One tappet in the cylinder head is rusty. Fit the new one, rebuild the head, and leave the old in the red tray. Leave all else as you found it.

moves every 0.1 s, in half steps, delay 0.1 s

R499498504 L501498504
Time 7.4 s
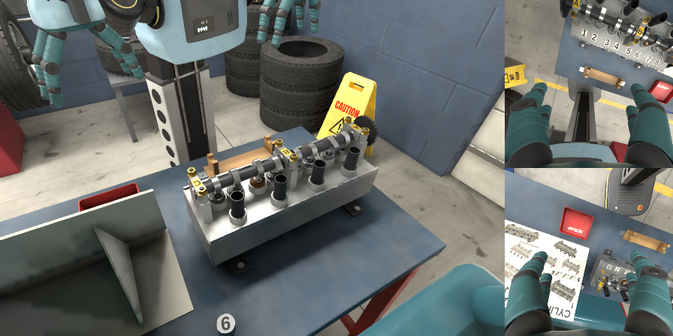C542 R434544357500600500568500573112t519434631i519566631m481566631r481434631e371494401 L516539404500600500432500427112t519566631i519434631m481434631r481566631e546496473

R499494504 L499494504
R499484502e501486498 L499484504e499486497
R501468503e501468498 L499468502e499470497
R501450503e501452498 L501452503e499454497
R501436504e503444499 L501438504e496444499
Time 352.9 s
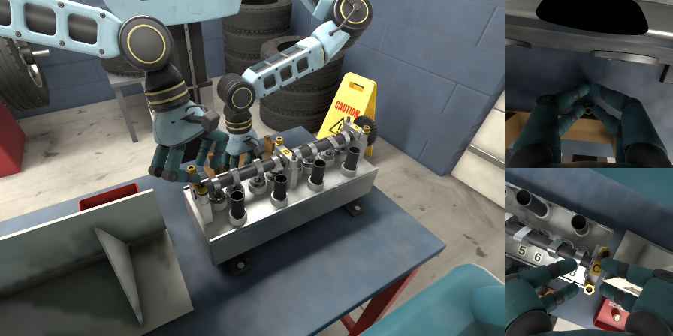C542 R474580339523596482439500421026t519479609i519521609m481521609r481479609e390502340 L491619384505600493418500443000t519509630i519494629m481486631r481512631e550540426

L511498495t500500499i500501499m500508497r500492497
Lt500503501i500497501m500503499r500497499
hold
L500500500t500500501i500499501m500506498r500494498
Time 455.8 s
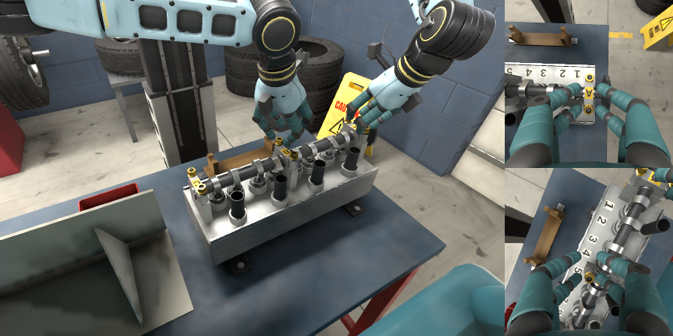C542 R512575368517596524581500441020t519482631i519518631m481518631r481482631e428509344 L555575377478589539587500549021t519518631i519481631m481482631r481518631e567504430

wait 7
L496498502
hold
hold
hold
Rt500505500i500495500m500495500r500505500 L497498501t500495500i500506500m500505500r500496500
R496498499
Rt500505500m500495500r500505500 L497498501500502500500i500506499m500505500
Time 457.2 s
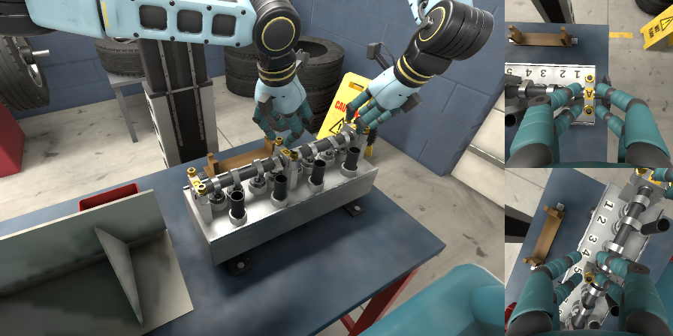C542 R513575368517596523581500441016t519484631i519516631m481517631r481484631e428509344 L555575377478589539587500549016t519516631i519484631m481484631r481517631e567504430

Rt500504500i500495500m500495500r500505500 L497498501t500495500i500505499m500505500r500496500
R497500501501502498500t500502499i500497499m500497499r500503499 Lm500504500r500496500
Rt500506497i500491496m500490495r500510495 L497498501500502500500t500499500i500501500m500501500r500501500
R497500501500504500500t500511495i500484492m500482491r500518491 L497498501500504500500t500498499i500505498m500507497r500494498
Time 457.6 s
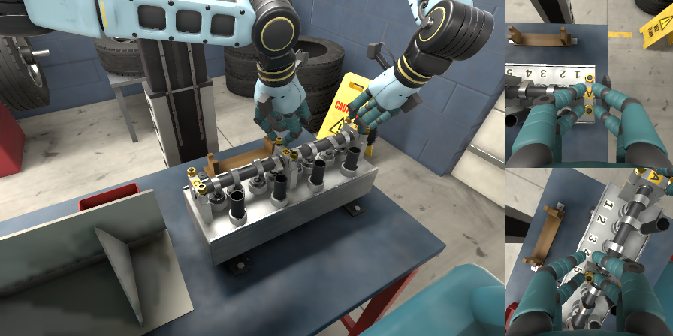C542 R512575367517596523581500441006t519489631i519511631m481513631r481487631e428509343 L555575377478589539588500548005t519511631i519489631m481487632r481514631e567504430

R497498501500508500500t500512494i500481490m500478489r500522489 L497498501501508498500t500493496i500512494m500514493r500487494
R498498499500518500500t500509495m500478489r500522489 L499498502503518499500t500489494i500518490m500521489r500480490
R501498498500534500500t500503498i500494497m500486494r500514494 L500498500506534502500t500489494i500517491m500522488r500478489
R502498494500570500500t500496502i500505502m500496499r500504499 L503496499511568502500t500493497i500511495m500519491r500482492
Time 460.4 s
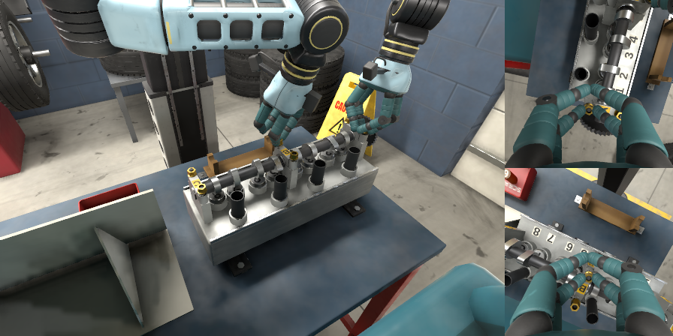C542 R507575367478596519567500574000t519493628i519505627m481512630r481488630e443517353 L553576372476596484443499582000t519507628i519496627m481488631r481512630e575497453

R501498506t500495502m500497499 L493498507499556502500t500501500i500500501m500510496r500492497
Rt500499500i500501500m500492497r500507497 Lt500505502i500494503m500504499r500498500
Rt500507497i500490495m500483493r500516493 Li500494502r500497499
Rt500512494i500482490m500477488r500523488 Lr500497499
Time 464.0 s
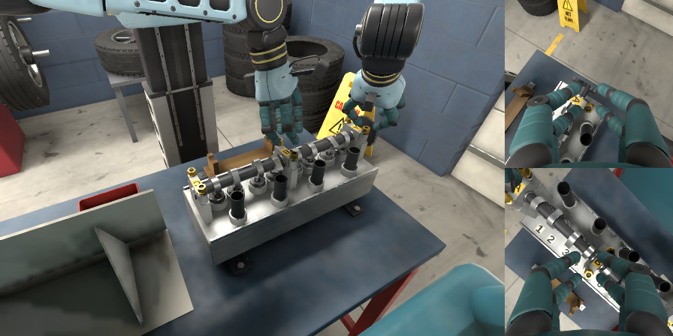C542 R514573363528596493478500402021t519481631i519519631m481519631r481481631e428503343 L558572377522586546590500457020t519519631i519482631m481481631r481519631e563498422

R496500517501360498500 L488500504493360500500
R493504514501358498500 L488504504485360497500
R490508515501368498500 L489508502480368494500
R491510513503382499500 L489512502482384490500
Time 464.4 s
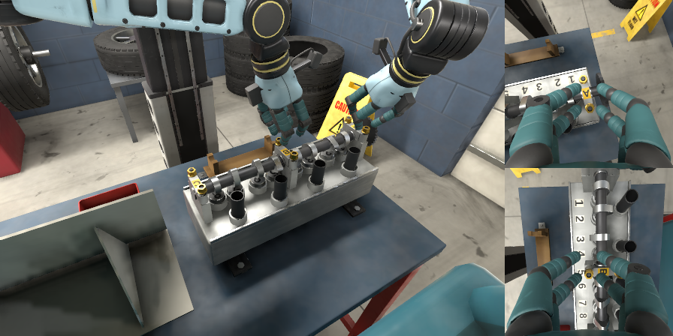C542 R513573366524596515554500416021t519481631i519519631m481519631r481481631e426505342 L555573377485588545594499534020t519519631i519482631m481481631r481519631e565501425

R491512510501410498500 L490512501486410493500
R491508506500440500500 L493508500492440494500
R493504503500466500500 L494504498495468497500
hold
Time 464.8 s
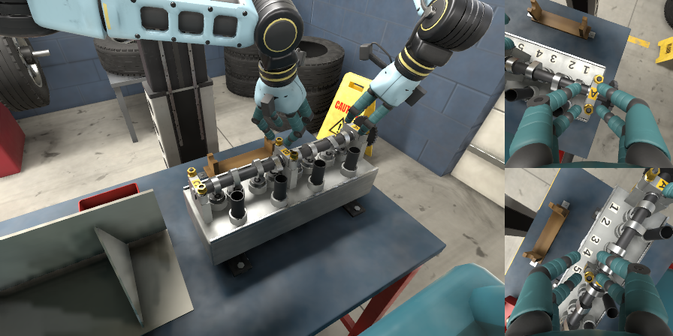C542 R512575368515596525586500449021t519481631i519519631m481519631r481481631e429509344 L554575377471592528569499573020t519519631i519482631m481481631r481519631e570502435

R496500499
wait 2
Rt500501500i500498500m500499500r500501500 Lt500499500m500501500r500499500
R497498501500502500500t500504500i500495500m500495500r500505500 Lt500495500i500504500m500505500r500495500
R497498501500504500500i500495500 L498498503500502500500
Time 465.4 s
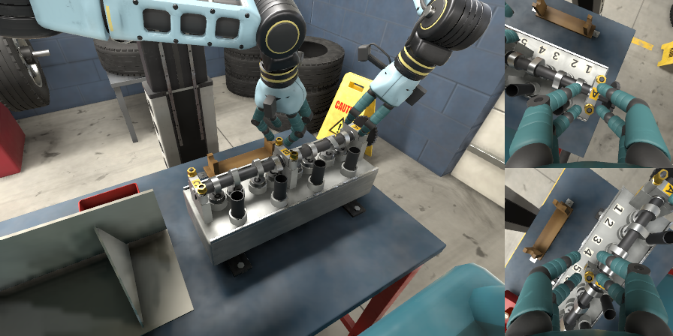C542 R512575368513596526589501455021t519482631i519518631m481518631r481481631e429509344 L553575377470592525564500577020t519518631i519482631m481481631r481519631e571502436

Rt500504500i500495500m500495500r500505500 Lt500495500m500505500r500495500
R497500501500504500500t500504500i500495500m500495500r500505500 Lt500495500i500504500m500505500r500495500
Rt500504500r500504500 L497498501500502500500i500504500m500504500r500496500
Rt500501499i500496498m500496498r500504498 Lm500500499r500499500
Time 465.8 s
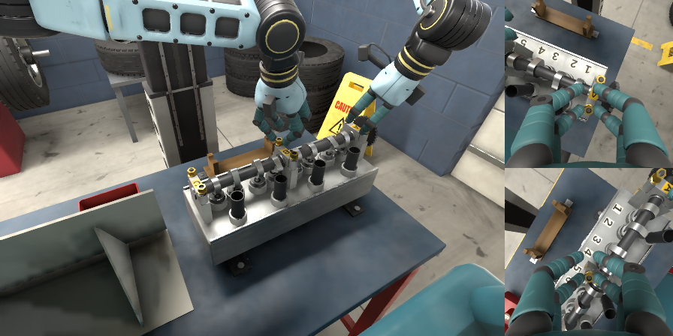C542 R512575368513596526588501453010t519486631i519513631m481514631r481487631e429509344 L553575377471592525565500576010t519512631i519486631m481486631r481514631e571502436

R497500501498504499500t500505497i500490495m500489495r500511495 L497500501500504500500t500498499i500503499m500506498r500494498
R497500501498508499500t500509495i500483491m500481491r500519491 L497500501502508501500t500494497i500509496m500513495r500487495
R498498499500518500500t500512494i500482490m500477488r500522488 L499498502502518504500t500491495i500514493m500518492r500482491
R501498498500534500500t500507497i500489494m500481491r500519491 L501498503504534505500i500512494r500483492
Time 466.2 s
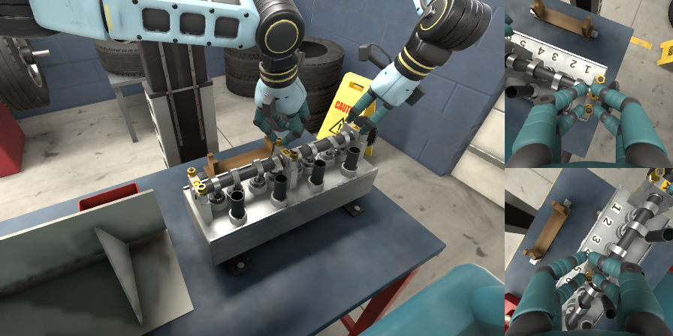C542 R512575368514596525587500451000t519492628i519504628m481512631r481488631e429509344 L554575377471592526566500575001t519508630i519491630m481488631r481513631e570502436

R503498495500568500500t500500501i500499500m500491496r500509496 L503498502510568507500t500497499i500505498m500512495r500487494
R506498492498602499500t500495502i500506502m500497499r500503499 L506498502516602508500t500503501i500496501m500504498r500496498
R505498489501626498500 L507496500517624507500
R503498485501638498500 L507496500517636504500i500496501e456488432
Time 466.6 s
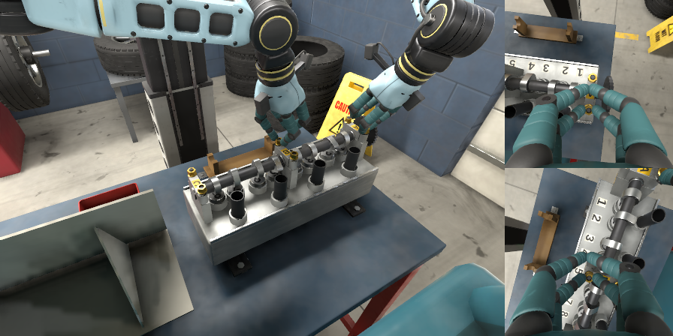C542 R513575367521596519568500426000t519490629i519505628m481513631r481488631e427508343 L555575377478590539586500550000t519507629i519493628m481488631r481512631e567503429

R500498486501640498500t500504498i500494497m500488495r500513495 L506496499512640501500t500496499i500506498m500512495r500488495
R497498486499642497500t500511495i500484492m500480490r500521490 L507498497507640497500t500490495i500515493m500520490r500479490
R495498487498642499500t500513494i500482490m500478488r500524487 L507498497502640497500t500488494i500518491m500523488r500476488
R492498487498642499500t500507497i500490495m500482491r500520490 L506498494499640497500t500493496i500511494m500519491r500480490
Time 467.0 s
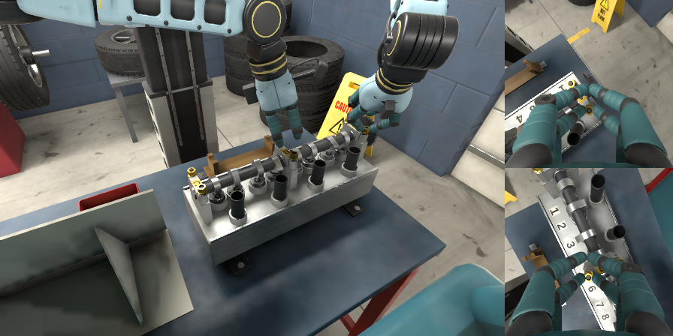C542 R514575364528596499497500400000t519491628i519504627m481512630r481488631e427505343 L557575377512586550597501476000t519506629i519494628m481488630r481513631e562500421

R489498488498642499500t500499500i500501500m500491496r500510496 L506498494495642504500t500501500i500501499m500510496r500490496
R488498489498642499500t500495502i500507503m500497499r500504499 L506498492493642510500t500505502i500494502m500504499r500496499
R486498493498644499500 L506498492493640517500
R484498494500644500500t500499501i500501501m500493498r500508497 L502500489494640523500i500496501e541478586
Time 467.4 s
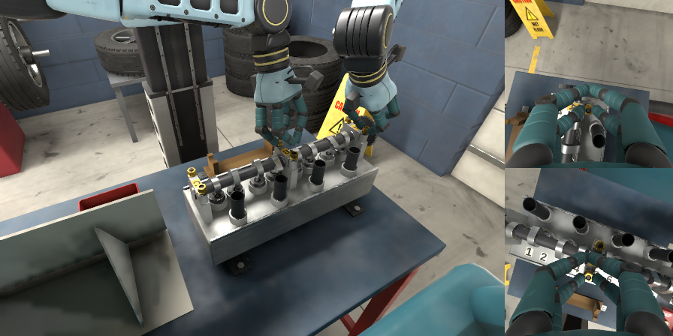C542 R512575361519596479426500433000t519490629i519505628m481512630r481487631e432505345 L559575376542587525551500414000t519508629i519493628m481487631r481512631e565496426

R482500498500642500500t500507497i500490495m500484493r500518492 L501500488499638526500t500495498i500506497m500514495r500487495e538482591
R481500499500642500500t500513494i500482490m500477488r500524487 L499500487503640524500t500489495i500516492m500522490r500479490e531490586
R482500502497642501500m500478488 L495500487505640521500t500488494i500518491m500524488r500477488
R481498507497642501500t500506497i500491495m500482490r500519490 L492500487507640514500t500494497i500510495m500520490r500481490
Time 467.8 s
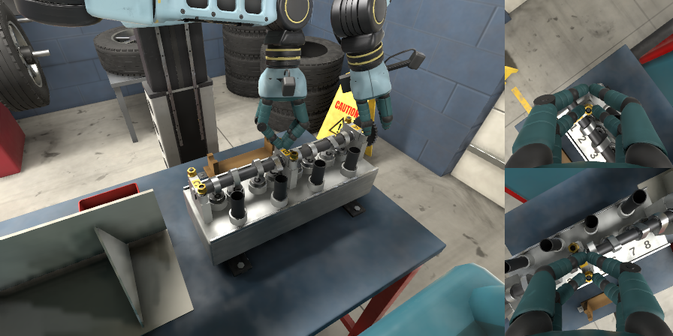C542 R510575360498596472400500507000t519492628i519503627m481512631r481488631e440508349 L560575373535593492475501403000t519506628i519494627m481488631r481512631e571492440

R483498510499642502500t500499500i500501500m500491496r500509496 L488500489506640509500t500501500i500501500m500510496r500490496
R485498512500642500500t500494502i500507503m500497499r500503499 L485498490502640504500t500505502i500494502m500504498r500496498
R487498513500642500500 L483498493501640503500i500494502e506504538
R489500517499640502500t500499500i500501500m500492497r500507497 L482498498499640502500
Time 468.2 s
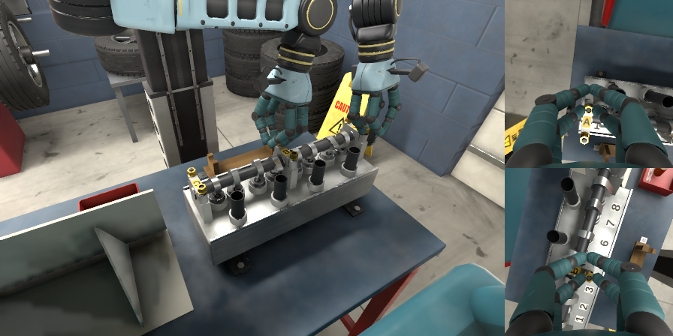C542 R507575361480596479428500570000t519491628i519504627m481512630r481488631e445512354 L559576371517596477419501442000t519507629i519494628m481488631r481512631e574493451

R493500517499640502500t500508497i500490495m500483492r500517492 L483498500500640500500t500495498i500506498m500514495r500487495
R496500517500640500500t500513494i500482490m500477488r500523488 L483498503500640500500t500489495i500516493m500522490r500479490
R500498517500642500500i500485492 L481498507500640500500t500488494i500518491m500524488r500476488
R502498516500642500500t500505498i500491496m500481491r500519491 L482498509499640502500t500493496i500510494m500519490r500480490
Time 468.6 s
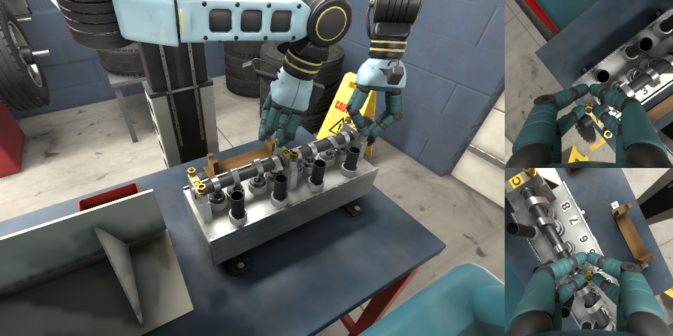C542 R506575364471596503510500600000t519492628i519503627m481512630r481488630e446516355 L555576370492596473404500526000t519506628i519494628m481488631r481512631e575494455

R505498513500642500500t500499501i500501500m500491496r500509496 L485498512499640502500t500501500i500500499m500510496r500490496e497512469
R507498512500634500500t500494503i500507503m500497499r500503499 L487498513499634502500t500505502i500494502m500504498r500496498e494506462
R504498508500598500500t500495502e471512485 L491498510499598502500i500494502
Rt500499500i500501500m500493497r500508497 Lt500500501i500499501m500508497r500491497
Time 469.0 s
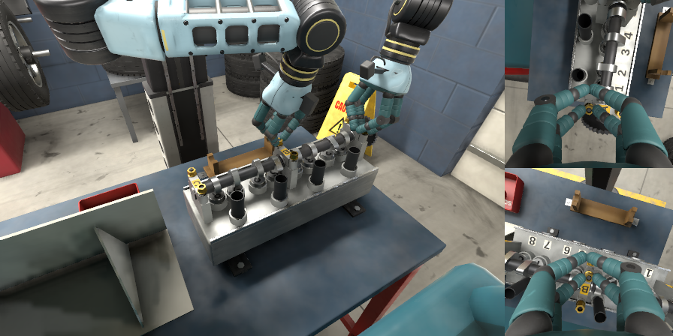C542 R508575367482596522578500563000t519490629i519505627m481512630r481487631e441520353 L553576372475596486450500587000t519508629i519493628m481488631r481513631e575496452

Rt500508497i500490495m500483493r500517493 Lt500493496i500510495m500517492r500482492
Rt500513494i500482490m500477488r500523488 Lt500487494i500518491m500524488r500476488
Ri500485492 Lm500523488
Rt500505497i500491496m500481491r500519491 Lt500497499i500505498m500515493r500485493
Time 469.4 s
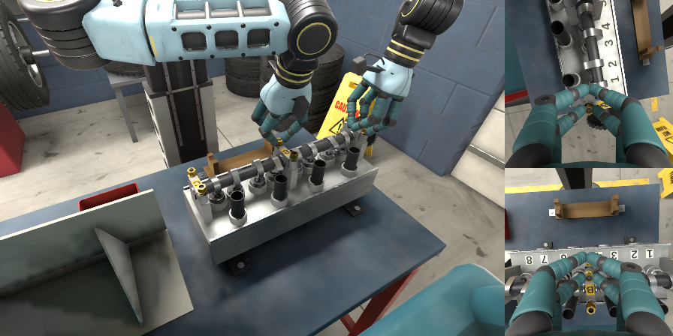C542 R508575368487596526590501543000t519491628i519504627m481512630r481488630e438521351 L552576373471595492471500596000t519506628i519494627m481488631r481512631e574496449

Rt500498501i500501501m500491497r500509497 Lt500504502i500495502m500505498r500495498
Rt500497501i500503501m500492497r500508497 Lt500505502i500494502m500504499r500496498
Rt500494502i500508503m500497499r500502499 Lt500508502i500491502m500500499r500500499
Rt500491502i500514503m500503500r500496500 Lt500510502i500490503m500496500r500504500
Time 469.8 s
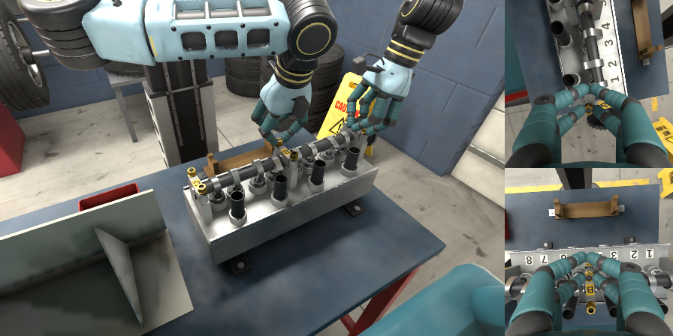C542 R508575368487596526590500543000t519490629i519504627m481513631r481488631e438521351 L552576373471596492472500596001t519509629i519492628m481488631r481513631e574496449

Rt500492502i500514503m500505500r500494500 Lt500509501i500491502m500494500r500505500
R496498502500498500500m500506500r500494500 L497496501500496500500r500505501
R496494502500494500500i500504501m500504500 L497494501500494500500t500502500r500503500
R494492501500484500500m500502500r500498500 L498490499500484500500i500499500r500501500
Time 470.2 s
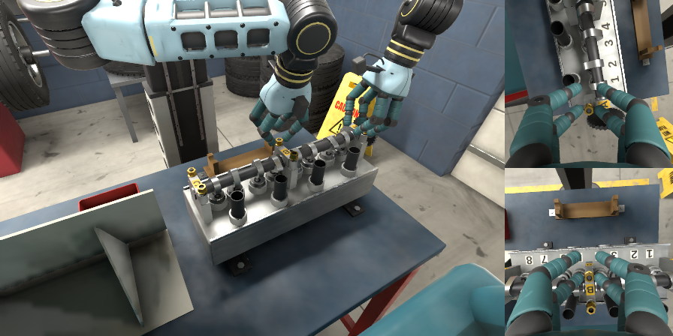C542 R508575368487596526590500543020t519481631i519518630m481517631r481483631e438521351 L552576373472596492471500596021t519519631i519482631m481483631r481517631e574496449

R494488498500466500500 L499486497498468499500
R491488496500438500500t500501500 L501486496498438499500t500499500i500501500
R490488493500406500500 L503488492500406500500
R490490491500380500500 L506492492500380500500
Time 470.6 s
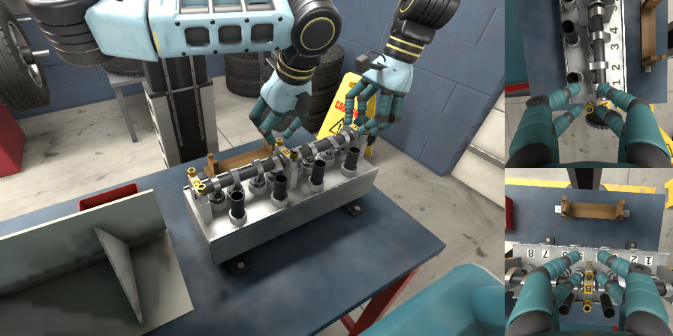C542 R508574367483596524582500557022t519481631i519519631m481519631r481481631e440519352 L553574372474596487456500590022t519519631i519481631m481481631r481518631e575495451

R491494489500366500500 L508494491500366500500
R492496487500360500500 L511496495500360500500
R493498486500360500500 L511496495497358501500
R497498483500358500500 L511496498497358501500
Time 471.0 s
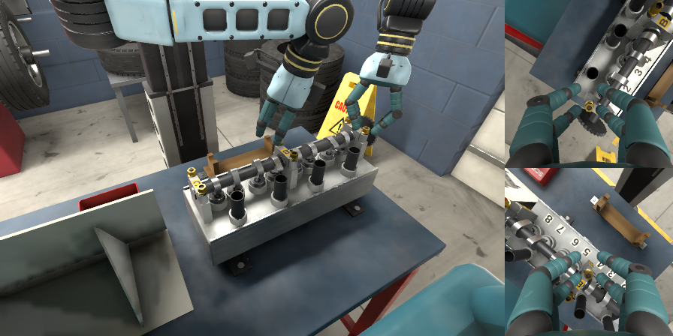C542 R506573365472596507525500597021t519482631i519519631m481519631r481481631e445515354 L555573371488596474408500540020t519518631i519482631m481481631r481518631e575494455

R500498483499358502500 L512496501497358501500
R503498485499358502500 L511498505498358499500
R508498488500358500500 L512498508498358499500
R508498491500360500500 L509498511496356495500
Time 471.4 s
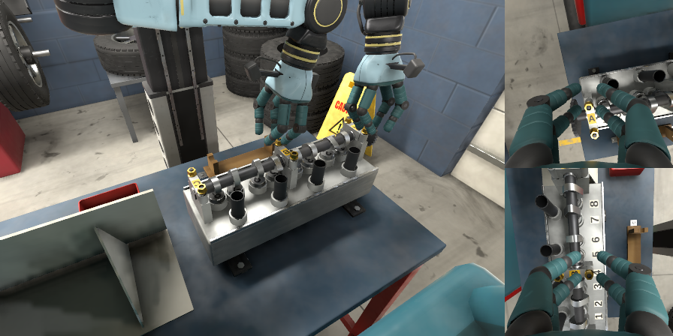C542 R507573362475596485448500585021t519482631i519519631m481519631r481481631e446511354 L558573371510596473407499462020t519518631i519482631m481481631r481518631e575493453

R509498494500360500500 L505496513492356487500
R512498496498360499500 L499496516490358479500
R513498499500358500500 L494494516493358474500
R512498503500358500500 L493494514497358472500e460504398
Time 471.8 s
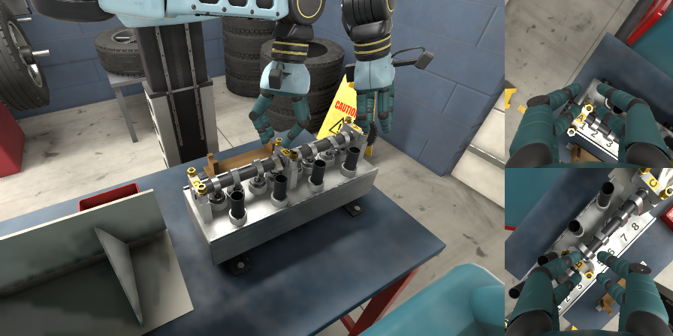C542 R509573360493596472403500522021t519482631i519519631m481519631r481481631e441507350 L560573373532594488463500407020t519518631i519482631m481481631r481518631e573493444

R511498505500358500500 L489496512505358472500
R512498508501358498500 L488496511507358476500e449512403
R509498511501360498500 L486496510508358484500e454518421
R507498514501360498500 L486496507506358492500
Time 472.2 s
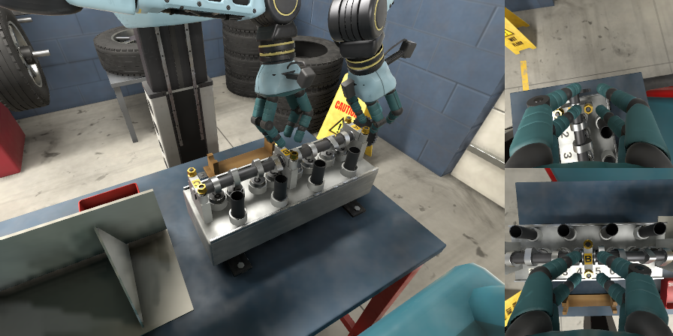C542 R512573361516596475416500445021t519482631i519519631m481519631r481481631e434504346 L560572376543588520541500409020t519518631i519482631m481481631r481518631e566494429

R506498516501360498500 L486498507505358496500
R503498517501358498500 L487498505501360498500
R500498517501358498500 L487498505499360502500
R496500517501358498500 L488500504493360500500
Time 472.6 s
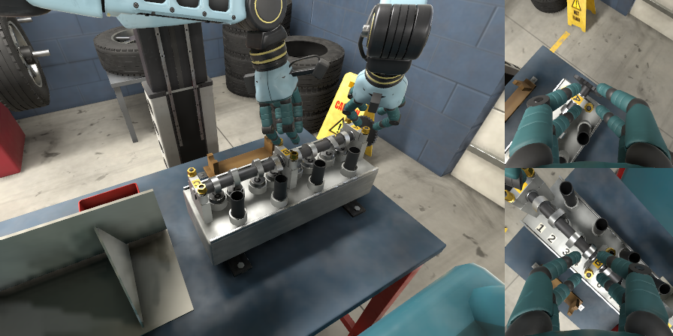C542 R514573363527596491471500404021t519482631i519519631m481519631r481481631e427504343 L558572377522586546590500457020t519518631i519482631m481481631r481518631e562499421

R493504517501358498500 L488504504485360497500
R492506516501368498500 L489508502483366493500
R491510513501382498500 L489514502481382492500
R491512510500408500500 L490512501486408493500
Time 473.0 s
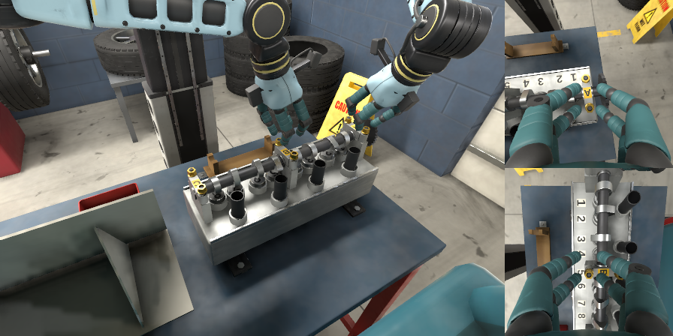C542 R513573366524596516556500417021t519482631i519519631m481519631r481481631e426507342 L555573377482589542591499542020t519518631i519482631m481481631r481518631e566502428

R494510506500436500500 L493508500490438493500
R493506503500464500500 L493504500495464497500
hold
hold
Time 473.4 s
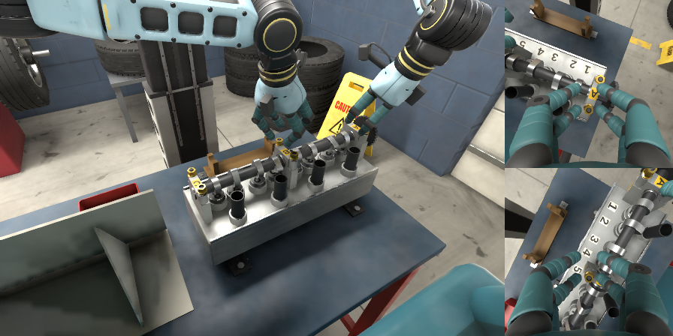C542 R512575368515596525584500446021t519482631i519519631m481519631r481481631e429509344 L553575377471592526566499575020t519518631i519482631m481481631r481518631e570502436

hold
hold
R497498501500498500500t500505500i500496500m500496500r500504500 L499498502498502499500t500496500i500504500m500504500r500495500
L499498502500504500500
Rt500505500i500496500m500496500r500504500 Lt500496500i500504500m500504500r500495500
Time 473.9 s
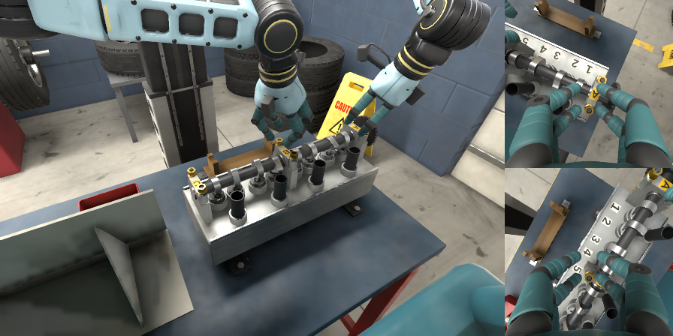C542 R512575368514596525587500450019t519483631i519518631m481518631r481482631e429509344 L553575377470592524563500578019t519518631i519482631m481482631r481518631e571502437

Rt500505500i500496500m500496500r500504500 Lt500496500i500504500m500504500r500495500
R497500501500502500500i500496500m500496500r500504500 L497498501500502500500t500496500i500504500m500504500
Rt500502500i500496500m500496500r500504500 Li500504500m500504500r500500499
R497500501500504500500t500501499i500498499m500497499r500503499 L497500501500504500500t500498499i500504498m500505498r500493497
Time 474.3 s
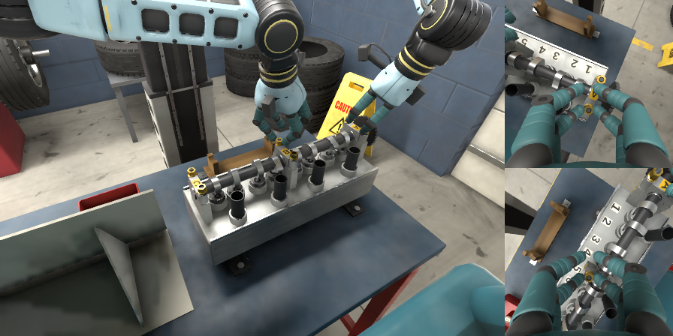C542 R512575367514596525587500451008t519489631i519513631m481514631r481486631e429510344 L553575377470592525564500577008t519512631i519487631m481486631r481513632e571502437

R497498501500506500500t500506497i500492496m500490496r500510496 L497500501500508500500t500493496i500511494m500513494r500485493
R497498501500518500500t500510495i500486493m500484492r500516492 L499498502502518501500t500489494i500518490m500520489r500477489
R500498500500534500500t500511495i500484492m500481490r500519490 L501498503504534505500t500489495i500517491m500521489r500476488
R503500495500568500500t500506497i500490495m500483492r500516492 L503496502510568507500t500494497i500510495m500517491r500480490e474502446
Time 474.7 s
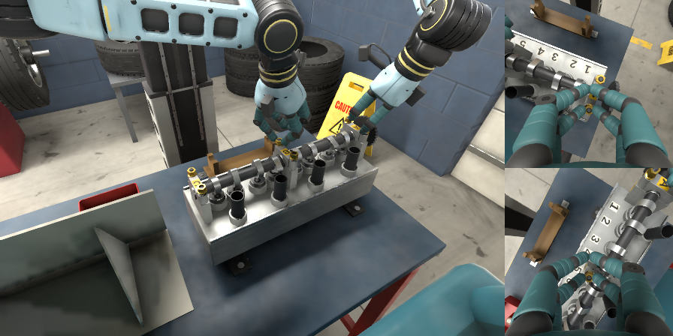C542 R512575367515596525585501447000t519494629i519507628m481512631r481488631e429509344 L554575377471592527567500574000t519507628i519495627m481488630r481512631e570502436

R506500492498602499500t500499500i500499500m500493497r500506498 L506496502516602508500t500501500i500499500m500508496r500490496
R503498488498626499500t500496501i500504501m500497499r500502499 L506496502519626508500t500505502i500494502m500502499r500496499
R502498487499636497500 L507496500518638505500i500494502
R500498486501640498500t500498501i500503501 L506498499512642501500t500501501i500499501m500507498r500492497
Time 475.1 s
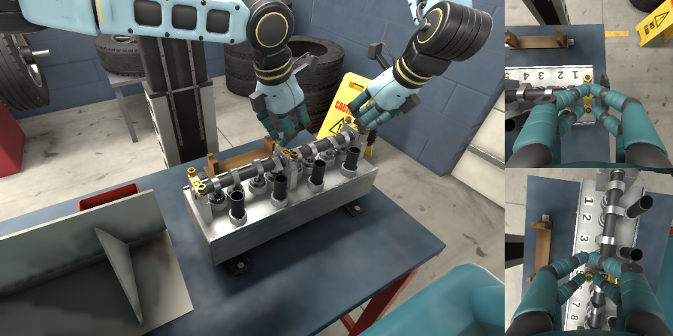C542 R513575366524596514551500414000t519493629i519507628m481512631r481487630e426507343 L555575378484588544594500535000t519509629i519494628m481487630r481512631e565503427

R497498486501640498500t500505498i500494497m500489495r500512495 L507498497507642497500t500493497i500510496m500516493r500483492e480474472
R495498487501640498500t500511495i500484492m500480490r500521490 L505498496502644497500t500488494i500518491m500522489r500476487
R492498487498640499500t500512494i500482491m500478489r500523489 L505498496501644498500
R489498488498642499500t500507497i500489495m500482492r500518492 L504498493497644505500t500494497i500509495m500518491r500481490
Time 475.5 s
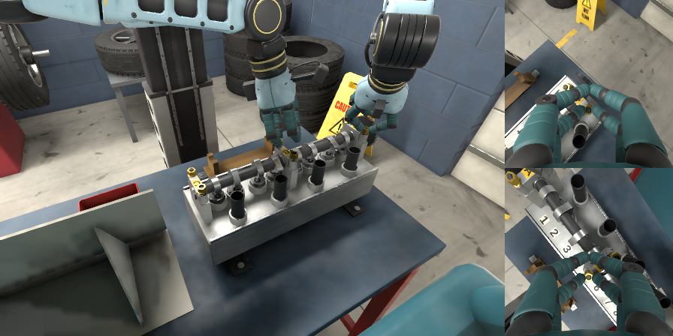C542 R514575363528596493475500403000t519494628i519506628m481512630r481488630e428505343 L558575377521586546591500458000t519507628i519495627m481488630r481512631e562499422

R488498489498642499500t500500501i500499500m500492497r500509497 L504498493493642510500t500501500i500499500m500508496r500490496
R486500493498642499500t500496502i500506502m500498499r500503499 L504498491492642519500t500506502i500493502m500502499r500497499
R484500494497642501500t500496501 L502500489494642523500t500505502m500503499e543478590
R482500498497642501500i500504501 L501500488499642526500t500501500i500499500m500507497r500493497e538484591
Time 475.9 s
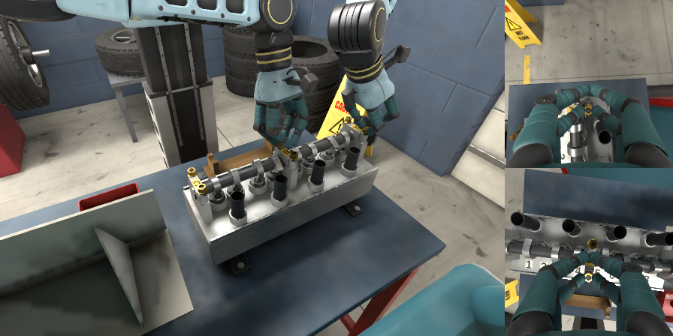C542 R512575361515596476414501450000t519493629i519507628m481512630r481487631e434506346 L560575375543589515532500405000t519509629i519494628m481487630r481512631e567494429

R481500499499640502500t500504498i500494497m500489495r500512495 L499500487503642524500t500493497i500510496m500516493r500483493
R482498502498640499500t500511494i500484492m500480490r500520490 L495500487507642519500t500487494i500518491m500523489r500477488
R481500507500640500500t500512494i500482491m500478489r500522489 L492500487507642514500i500515492
R482498509497640501500t500507497i500490495m500482492r500518492 L488498489506642509500t500495498i500508496m500518492r500481491
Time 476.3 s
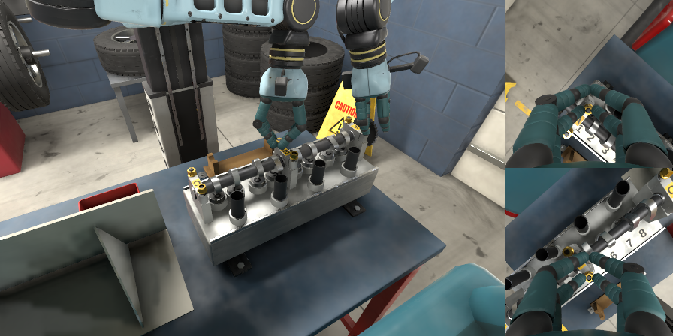C542 R509575360492596472404500527000t519494628i519506627m481512630r481488630e442509351 L560576372530594485454501411000t519507628i519496627m481488630r481511631e573492444

R485500512499640502500t500500501i500499500m500491497r500508497 L484498492504642505500t500501501i500499501m500509497r500491496e509500547
R488500514499640502500t500495502i500506502m500498499r500502499 L482498495502640501500t500506503i500493503m500503500r500497499
R489500517500640500500i500506502m500497499 L482498498500640500500t500505502i500493502m500503499
R492500516500640500500t500497501r500503499 L483498500499640502500t500501500i500498500m500507497r500492497
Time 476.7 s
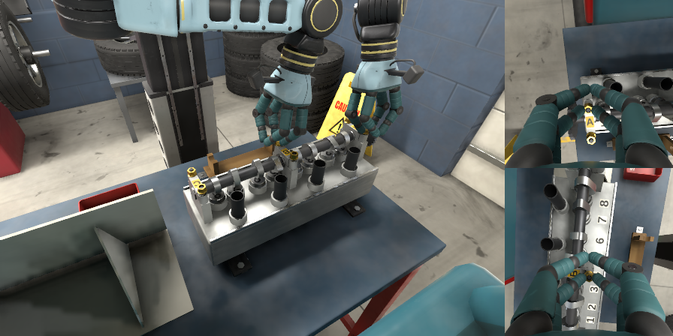C542 R507575362476596484443500582000t519493629i519506628m481512630r481488630e446513355 L558576371511596474407500462000t519508629i519495628m481487630r481512631e575493452

R496500517500640500500t500505498i500494497m500488495r500511495 L483498503499642502500t500492496i500510495m500517492r500483492
R499500516499640502500t500511495i500484493m500480491r500520491 L484498506499642502500t500487494i500518491m500523489r500477488
R502500516500640500500t500512494i500482491m500478489r500522489 L484498509499644502500m500522489
R505500513500642500500t500506497i500490495m500482492r500518492 L487498513499644502500t500495498i500508496m500518492r500481491e496512466
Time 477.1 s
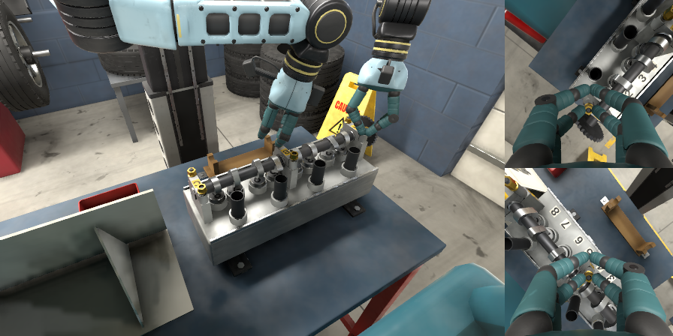C542 R506575365472596508528500596000t519494628i519506627m481512630r481488630e445517355 L554576371486596475412500548000t519507628i519495627m481488630r481512631e575495455

R507500512500634500500t500500501i500500501m500492497r500508497 L488498514499636502500t500502501i500499501m500508497r500490496e494506459
R504500508502598501500t500495502i500506502m500498499r500502499 L491498510499598502500t500506502i500493503m500502499r500496498e495506465
Ri500506502 L494498506500556500500e496504478
Rt500497501 L496498502500522500500t500501500i500498500m500507497r500492496
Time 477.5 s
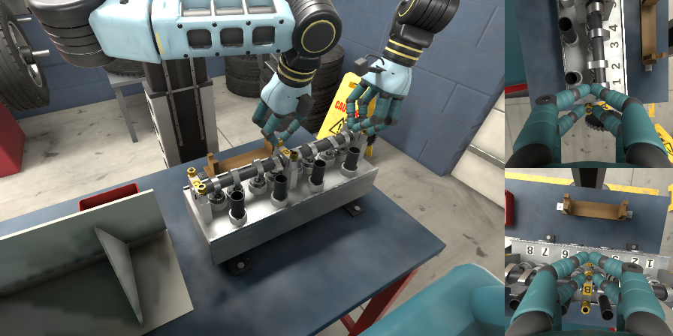C542 R508575367485596524585501552000t519493629i519507628m481513630r481488630e439521352 L553576373472596491468500595000t519509629i519494628m481487630r481512631e574497450

Rt500505498i500494497m500488495r500511496 Lt500492497i500510495m500515493r500482492
R496500502t500511495i500484493m500480491r500519491 Lt500487494i500518491m500522489r500476488
Rt500512494i500482491m500478489r500522489 Li500515492
Ri500486493 Lt500495498i500507496m500517492r500481491
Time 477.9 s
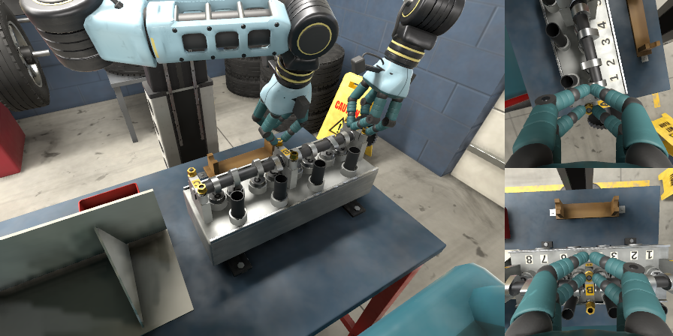C542 R508575368487596526590500544000t519494628i519506627m481512630r481488630e438521352 L552576373471595493477500597000t519507628i519496627m481488630r481512630e574497449

Rt500506497i500490495m500481491r500518492 Lt500498499i500504498m500514494r500484493
Rt500498500i500499499m500490496r500509496 Lt500503501i500497501m500507497r500492496
Rt500489502i500510503m500502500r500498500 Lt500510502i500488503m500497500r500502499
R496500502500498500500t500486503i500515504m500507501r500493501 L497498501500498500500t500512503i500485504m500494501r500506500
R496498502500496500500m500507501r500493502 L497496501500496500500m500493501r500506500
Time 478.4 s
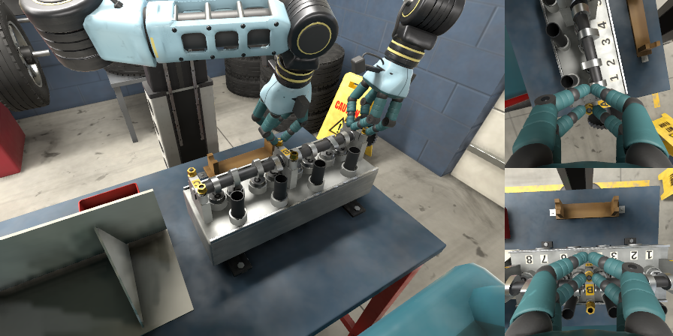C542 R508575368487596526590500544000t519491629i519507627m481513630r481488630e438521352 L552576373471596493477500597002t519511629i519492628m481488630r481513630e574497449

R496496502500494500500i500508502m500506501r500493501 L496494502500494500500i500493502r500505501
R496492499500486500500t500499501i500503501m500502501r500497501 L497490501500486500500t500501501m500498501r500502501
R494488498500470500500 L498488499500470500500i500499500
R492486497500442500500t500501500m500499500r500501500 L501486496501442498500t500499500
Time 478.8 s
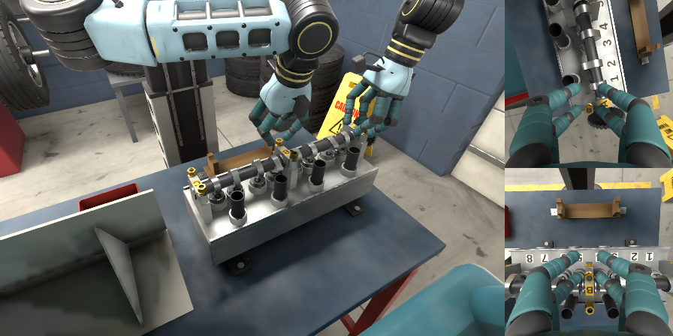C542 R508575368486596526588500547023t519480631i519519631m481519631r481481631e439521352 L552575373471595492474500596023t519520631i519481631m481481631r481519631e574497449

R490488493498408499500i500499500 L503488492501408498500i500501500r500499500
R490490491498382499500 L507490490498382499500e503484528
R489494488500366500500t500501500 L508494491498368499500t500499500
R492496487500360500500i500499500 L509496494497362501500
